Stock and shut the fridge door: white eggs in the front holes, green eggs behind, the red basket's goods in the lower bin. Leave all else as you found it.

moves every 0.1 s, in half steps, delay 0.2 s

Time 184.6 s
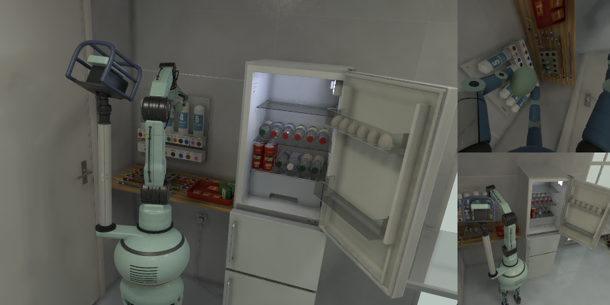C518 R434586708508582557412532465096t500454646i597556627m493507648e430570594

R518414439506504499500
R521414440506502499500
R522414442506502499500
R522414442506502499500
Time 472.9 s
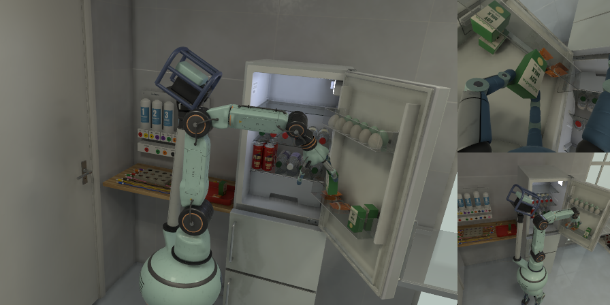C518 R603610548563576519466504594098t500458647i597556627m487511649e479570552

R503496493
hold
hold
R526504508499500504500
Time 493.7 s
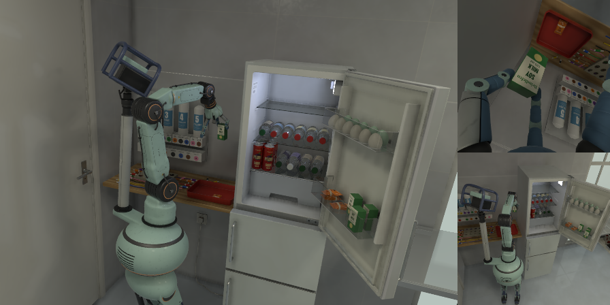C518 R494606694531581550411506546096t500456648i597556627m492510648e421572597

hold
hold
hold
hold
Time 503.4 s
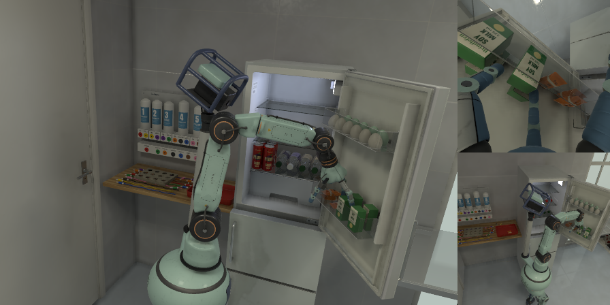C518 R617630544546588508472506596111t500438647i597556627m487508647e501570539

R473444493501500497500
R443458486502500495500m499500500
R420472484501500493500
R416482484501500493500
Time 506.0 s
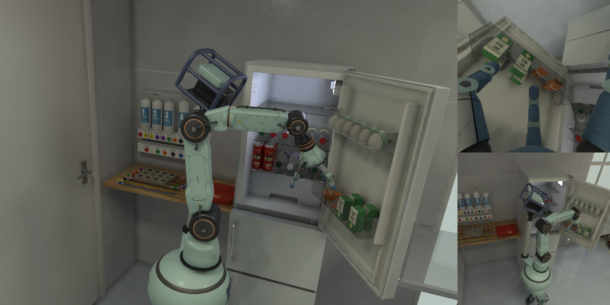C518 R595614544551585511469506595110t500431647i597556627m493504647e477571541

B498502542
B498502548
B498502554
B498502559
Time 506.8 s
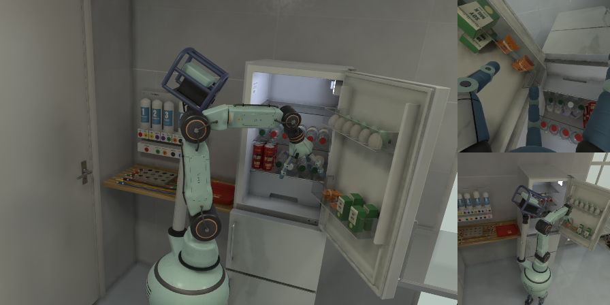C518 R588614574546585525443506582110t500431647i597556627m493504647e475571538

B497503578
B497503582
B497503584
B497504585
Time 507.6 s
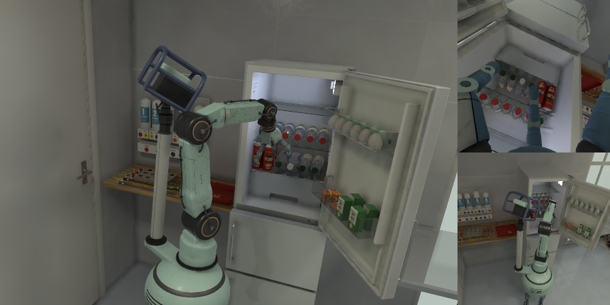C518 R557614618529585544411506546110t500431647i597556627m493504647e475571533

B497503579
B497503577
B497503573
B497503570
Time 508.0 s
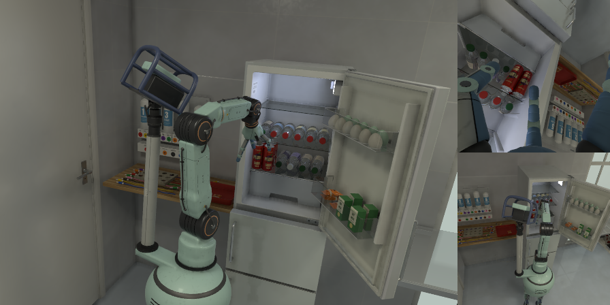C518 R532614633516585550402506520110t500431647i597556627m493504647e476571529

B498503565
B498502560
B498502555
B498502549
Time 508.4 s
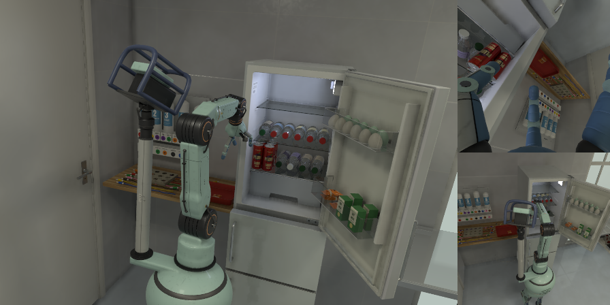C518 R514614640507585552400506502110t500431647i597556627m493504647e477571528

B498502543
B499501537
B499501530
B499501523
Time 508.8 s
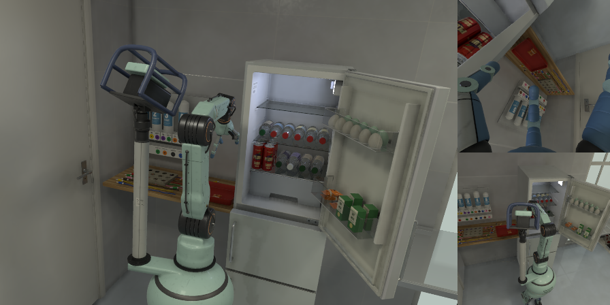C518 R498614643499585553401506488110t500431647i597556627m493504647e478571526

B499501516
B500500508
B503498506
B512491516
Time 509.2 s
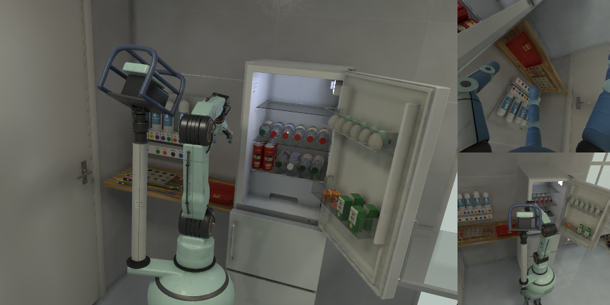C518 R491614643496585553402506482110t500431647i597556627m493504647e478571526

B524483531
B532478541
B533477542
B526482533
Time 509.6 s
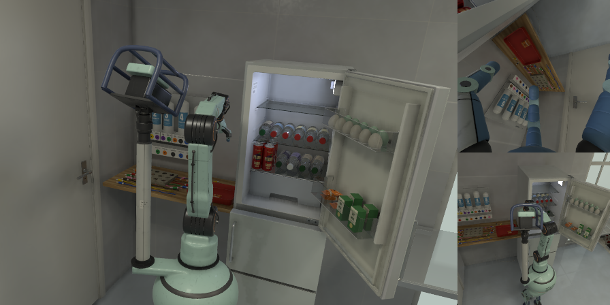C518 R490614649493585553403507476110t500431647i597556627m493504647e483571530

B514491518
hold
hold
hold
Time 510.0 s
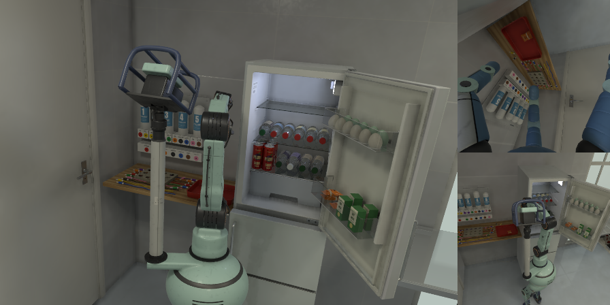C518 R489615660488585551406506468110t500431647i597556627m493504647e493571541

hold
hold
hold
hold
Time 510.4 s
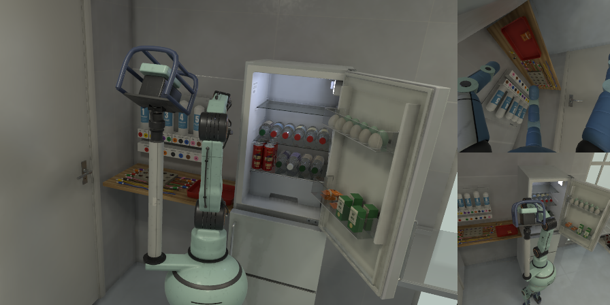C518 R489614659488585551405506468110t500431647i597556627m493504647e492571540

hold
hold
R499524518496504500500
R497550536494508500500
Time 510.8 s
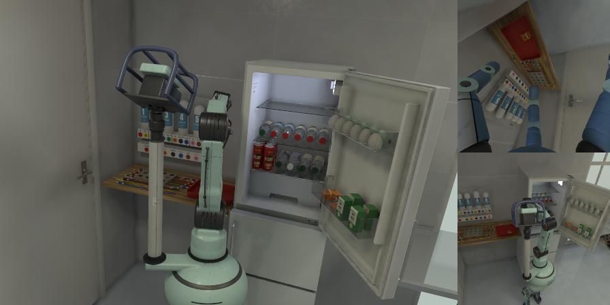C518 R488614659488585551405506468110t500431647i597556627m493504647e492571541

R498570553489510500500
R501580560487512501500
R498586564487514501500
R498588564487514501500
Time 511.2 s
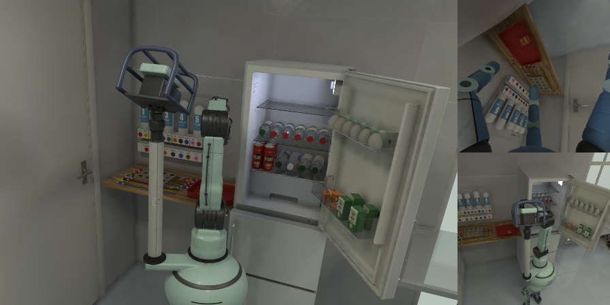C518 R488626667491588546404504473110t500431647i597556627m493504647e493570549

R498588564487514499500
R498588564488514498500
R498588564489514500500
R498588564487512501500
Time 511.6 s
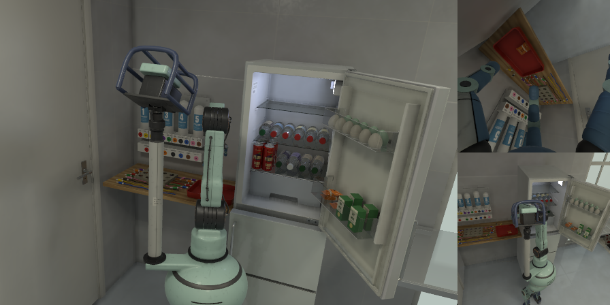C518 R488647682496593537401502485110t500431647i597556627m493504647e493572574

R499586563487512501500
R498588564487514501500
R498588564489514500500
R498588564489514500500
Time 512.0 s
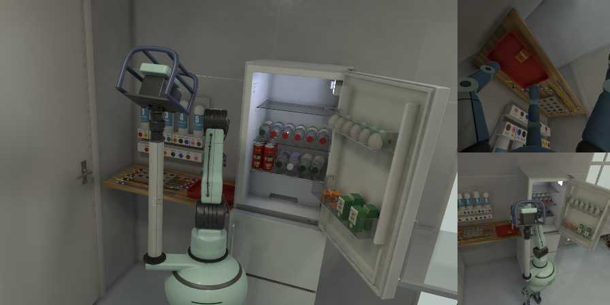C518 R487664694498596528400501493110t500431647i597556627m493504647e492577591

R499586563489514500500
R499588563487514499500
R499584561489512500500
R497578557489512500500
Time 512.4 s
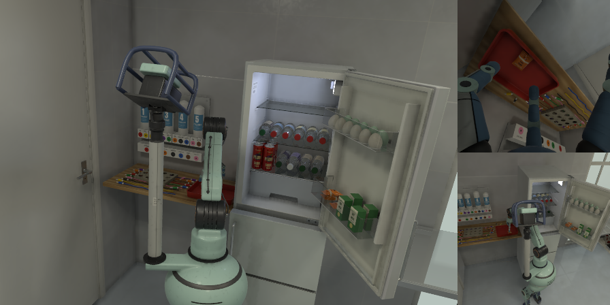C518 R487683708501598519400500503110t500431647i597556627m493504647e491590612

R499564546491510499500
R498548533496506500500
R500524515498504501500
R500508504
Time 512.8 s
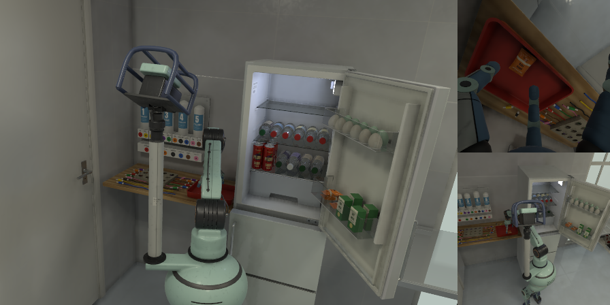C518 R486699719503599510401501511110t500431647i597556627m493504647e490607629

hold
hold
R504524509t500499500
R505552517
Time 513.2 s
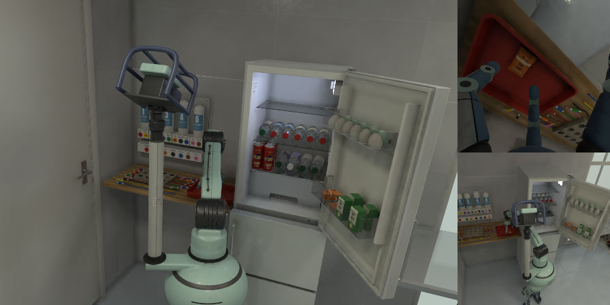C518 R486701720502599510401501513110t500431647i597556627m493504647e490611632

R506566519
R505564513
R502560506
R501554502502500499500
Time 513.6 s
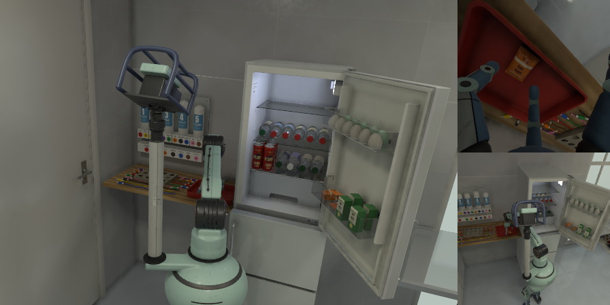C518 R487711723502600510401501513111t500430647i597556627m493504647e490617635

R500542500
R500530500
R502520499
R502518499
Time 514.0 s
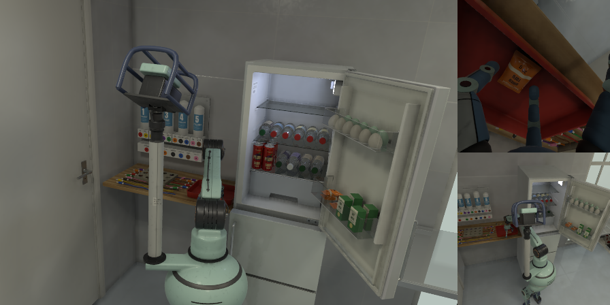C518 R488722724503599510401501513111t500430647i597556627m493504647e490623638

hold
R500504500
hold
hold
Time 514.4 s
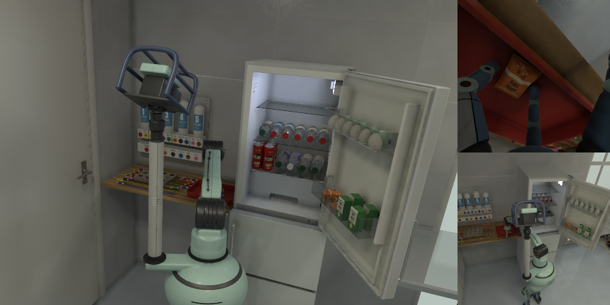C518 R488725724503599511401501513111t500430647i597556627m493504647e490625639

Rt500512502
hold
Rt500512502
Rt500511501
Rt500509500
hold
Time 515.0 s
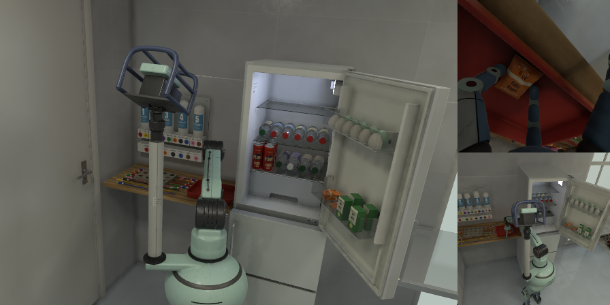C518 R488725724503599511401501513103t500441649i597556627m493504647e490625639

Rt500505500
Rt500506499
hold
Rt500505499
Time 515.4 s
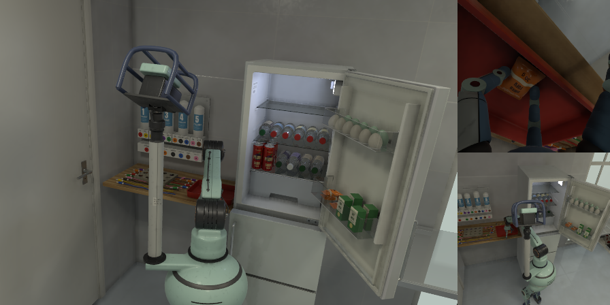C518 R488725724503599511401501513099t500449649i597556627m493506647e490625639

Rt500505499
Rt500505499
Rt500505499
hold
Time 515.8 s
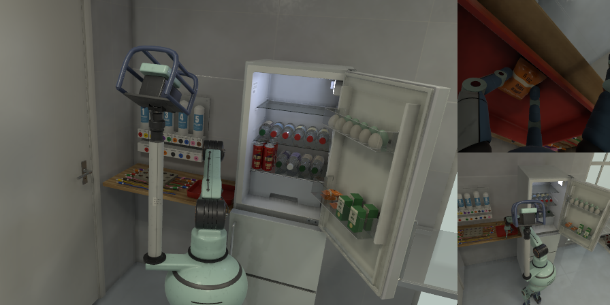C518 R488725724503599511401501513097t500452648i597556627m493506647e490625639

hold
R500488500
R500470500
R500448500
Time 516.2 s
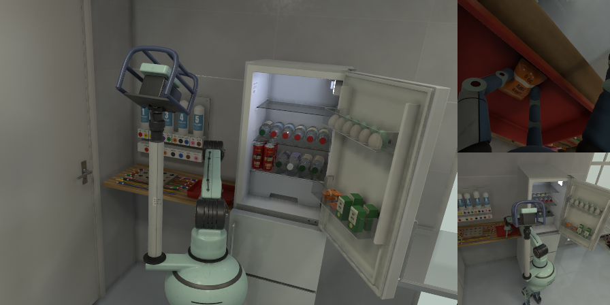C518 R488725724503599510401501513096t500454647i597556627m493507647e490625639

R500428500
R501412497
R501404491
R499404477504496500500
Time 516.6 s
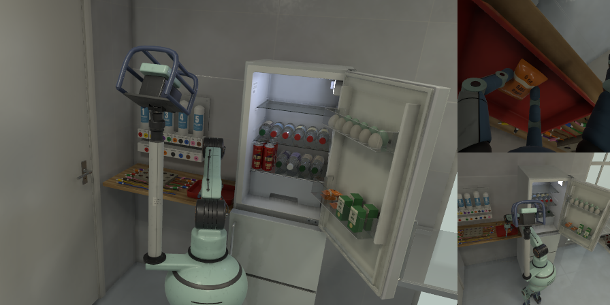C518 R488715724503599511401501513096t500454647i597556627m493507648e490620637

R499404460506494500500
R498410442509492501500
R498418432511492500500
R498420425511492500500
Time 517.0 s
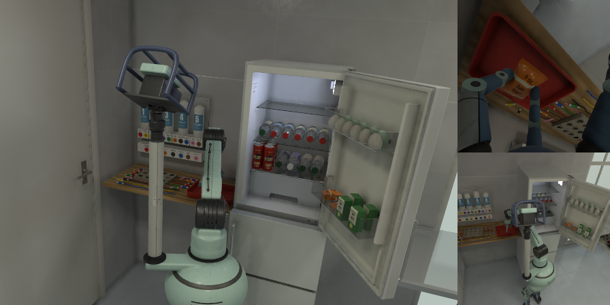C518 R488694719502599514401501510096t500454647i597556627m493507648e491606628

R497422424511490500500
R498424425511490500500
R497422424512490497500
R497422424510490498500
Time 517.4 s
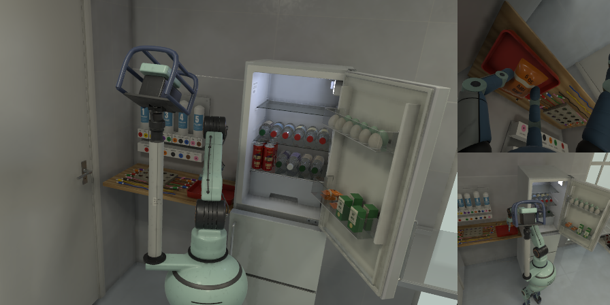C518 R487677704501597523400500504096t500454647i597556627m493507648e491587608

R498424425511490500500
R498422425511490500500
R499422423511492500500
R497424424511492500500
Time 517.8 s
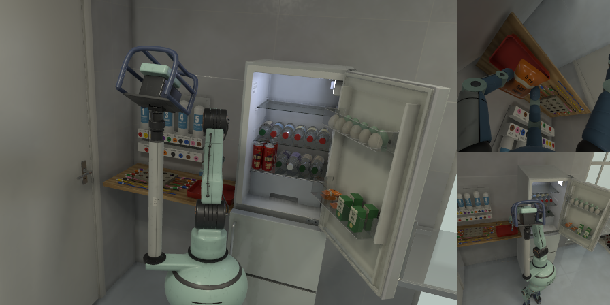C518 R487660687500595532400501496096t500454647i597556627m493507648e492575584

R497424424511490500500
R498424425510490498500
R500422425512490497500
R499422423513490499500
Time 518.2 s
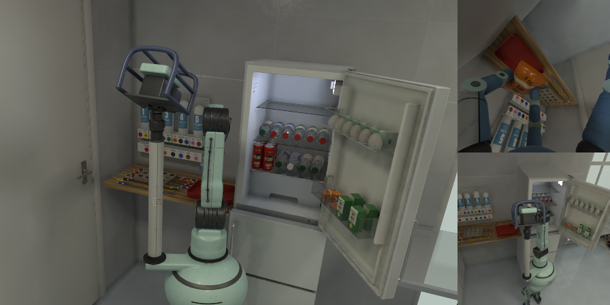C518 R487643671497591541401502490096t500454647i597556627m493507647e493570560

R498424425511490500500
R499426427511492500500
R498430432511492500500
R498442442508492499500
